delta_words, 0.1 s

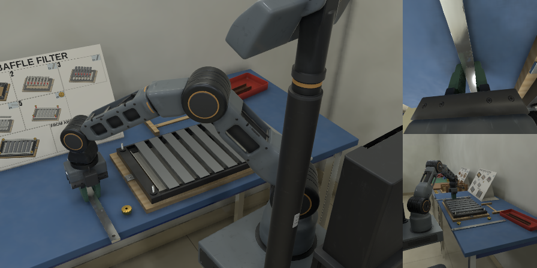R -288 767 861, 1 100 0, 86 -1 51, 21. Base. Camera 766, 1 56 83, 100 -1 0

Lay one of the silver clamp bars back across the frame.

R up 15 close 21 B500500500
